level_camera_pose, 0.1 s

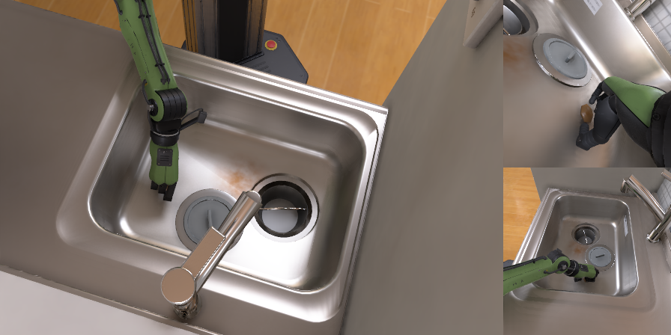R -144 1128 415, -18 98 -2, 4 -1 -100, 29, tips 16 17 107, 16 79 112, 6 43 74, -10 41 66. Camera 1134, 5 92 38, 100 -6 0
R464782354482598498504499400029t500500500i500500500m500500500r500500500

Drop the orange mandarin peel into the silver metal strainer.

R464783354482598498504498400023t500504499i500495498m500500497r500500497
